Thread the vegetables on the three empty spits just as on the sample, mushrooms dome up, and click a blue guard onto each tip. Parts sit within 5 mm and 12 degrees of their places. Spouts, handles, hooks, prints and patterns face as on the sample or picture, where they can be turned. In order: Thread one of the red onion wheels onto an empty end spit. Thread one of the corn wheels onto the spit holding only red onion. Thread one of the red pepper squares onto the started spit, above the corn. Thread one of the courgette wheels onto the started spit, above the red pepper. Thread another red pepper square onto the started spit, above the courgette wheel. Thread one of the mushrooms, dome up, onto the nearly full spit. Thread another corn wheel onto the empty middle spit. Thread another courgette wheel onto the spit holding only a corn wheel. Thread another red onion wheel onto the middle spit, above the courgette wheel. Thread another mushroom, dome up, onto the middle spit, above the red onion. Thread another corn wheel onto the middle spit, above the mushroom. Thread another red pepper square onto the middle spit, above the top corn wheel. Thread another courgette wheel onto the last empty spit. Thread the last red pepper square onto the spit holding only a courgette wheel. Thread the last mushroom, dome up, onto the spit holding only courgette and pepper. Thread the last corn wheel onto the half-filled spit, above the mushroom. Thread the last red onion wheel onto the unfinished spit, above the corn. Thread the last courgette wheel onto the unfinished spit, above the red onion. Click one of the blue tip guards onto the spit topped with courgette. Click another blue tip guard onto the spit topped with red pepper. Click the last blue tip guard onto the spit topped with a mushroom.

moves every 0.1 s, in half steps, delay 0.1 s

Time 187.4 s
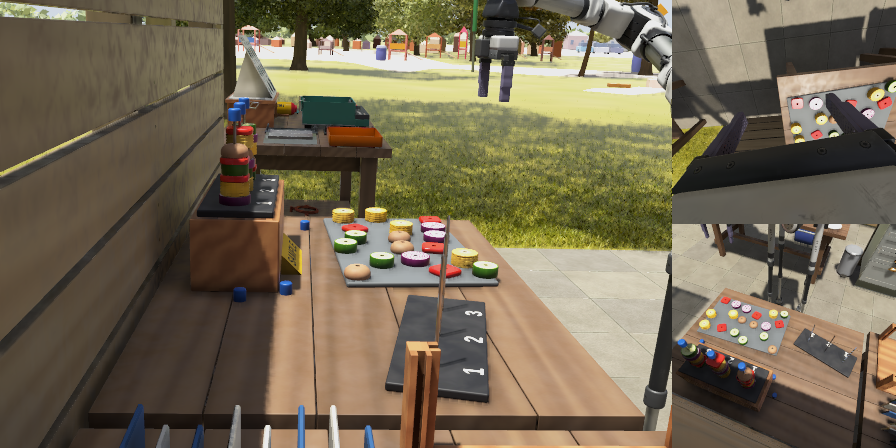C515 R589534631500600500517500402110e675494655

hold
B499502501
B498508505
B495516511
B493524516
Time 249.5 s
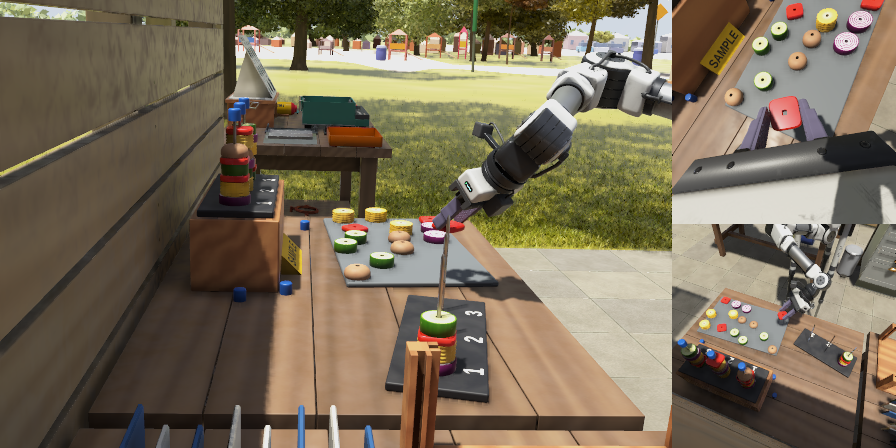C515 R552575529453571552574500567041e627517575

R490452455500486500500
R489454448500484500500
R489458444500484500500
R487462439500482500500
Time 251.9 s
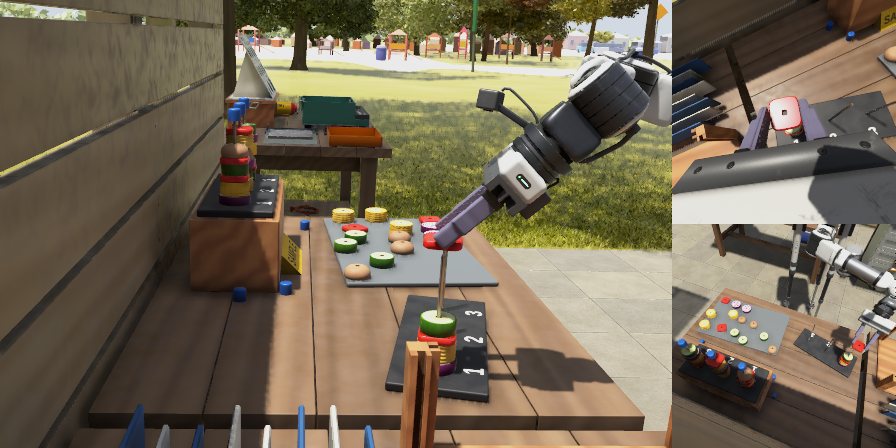C515 R536559443431571513518500598041e612518520

R500500500
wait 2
R502502501
R502506501
R502510501
R500516500
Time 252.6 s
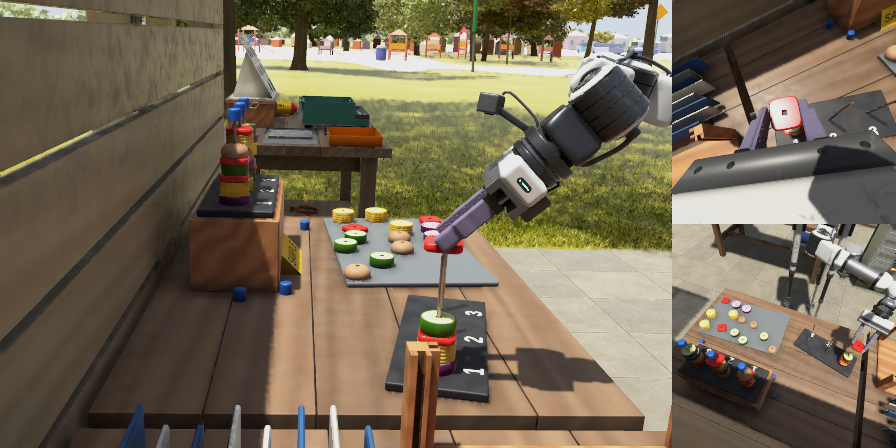C515 R536561443431571513518500598041e611519520

R500522500
R501530498
R500550500
R500572500
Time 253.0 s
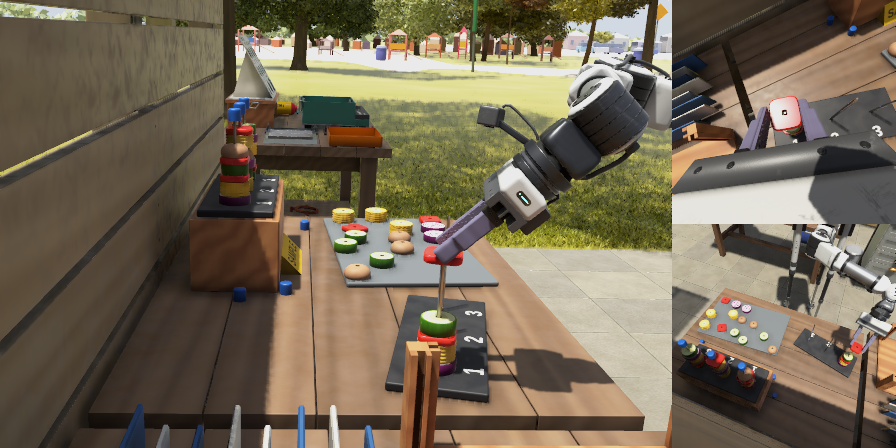C515 R536566443430570513518500598041e611521520

R500582500
R500580500
R500564500
R500544500
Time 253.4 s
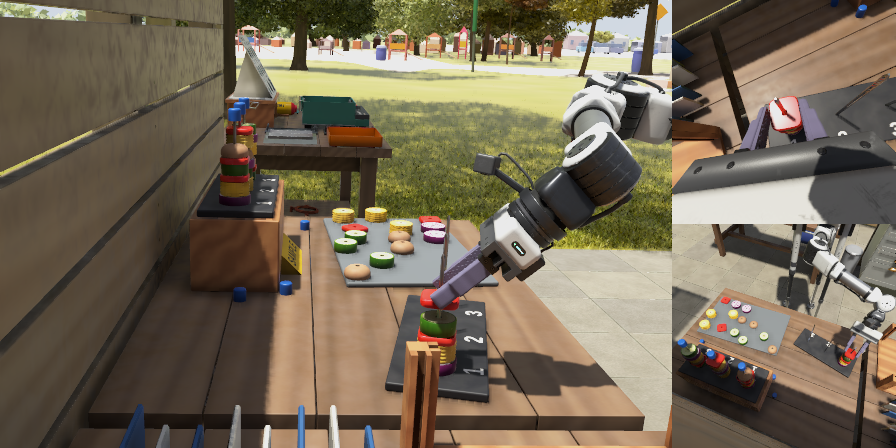C515 R536580443430570513518500598041e610528520

R500524500
hold
hold
R500506500499500497512
R500502500
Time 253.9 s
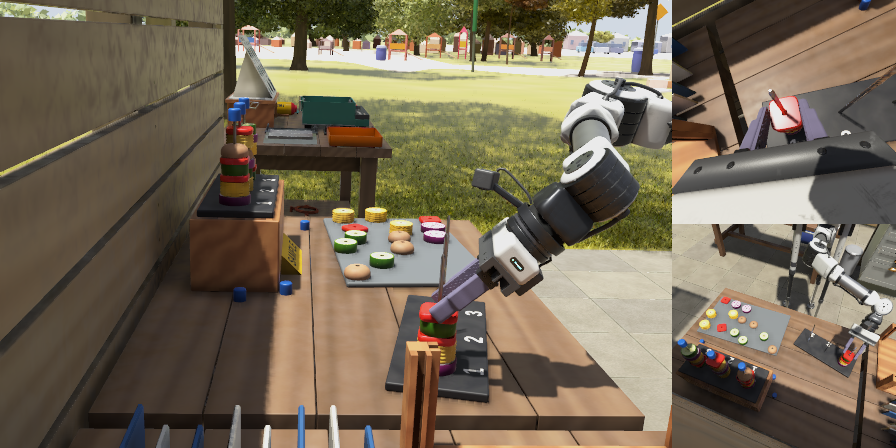C515 R536582443430570513518500598041e609529520

R500500500501500498500
hold
hold
hold
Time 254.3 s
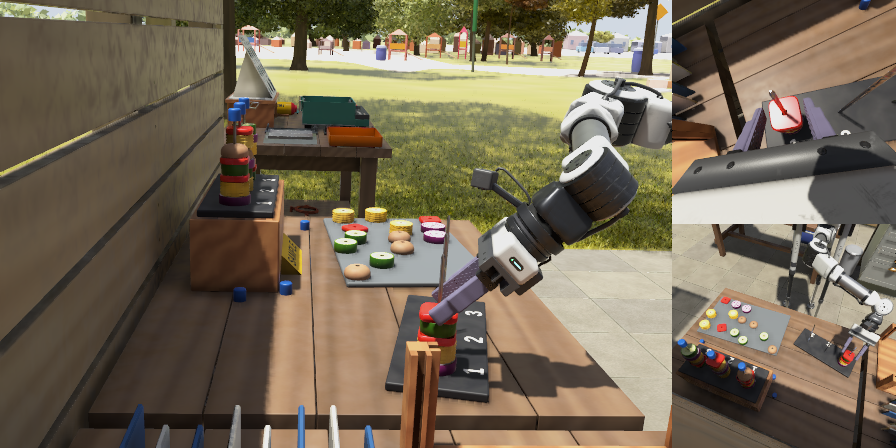C515 R536582443431571513518499598053e609529520

hold
hold
R500488500
R500474500
R499452502
